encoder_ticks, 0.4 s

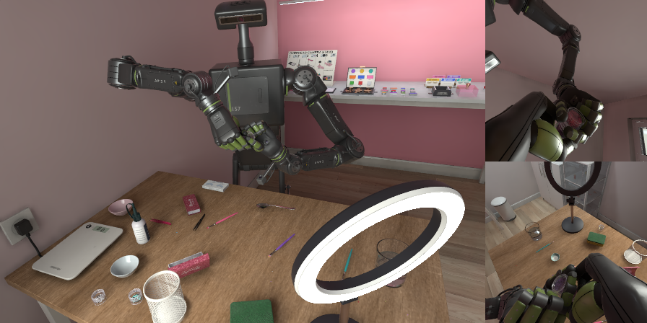R joints 114 31 -104 104 106 -50 75, 442 28 290, -39 49 -78, 92 21 -33, 2, tips 9 31 121, 18 50 123, 7 46 61, -10 42 56, -22 42 51. L joints 27 33 -51 111 36 39 -71, 459 25 334, 81 -23 54, 54 64 -54, 0, tips 20 -31 123, 18 -47 122, 6 -46 59, -10 -43 56, -22 -42 50. Torso joints 373. Base. Camera 1202 111 621, -89 -12 -45, -10 99 -8
3348,2406,865,3235,3254,1484,2899,2,9,31,121,18,50,123,7,46,61,-10,42,56,-22,42,51,2352,2419,1473,3315,2454,2487,1236,0,20,-31,123,18,-47,122,6,-46,59,-10,-43,56,-22,-42,50,373,0,0,2048

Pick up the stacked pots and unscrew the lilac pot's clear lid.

3399,2395,821,3292,3144,1520,3054,0,25,68,102,24,21,105,7,45,63,-10,43,56,-22,42,51,2280,2368,1540,3369,2499,2371,1133,0,21,-69,104,25,-16,101,6,-45,63,-10,-43,56,-22,-42,51,373,0,0,2048
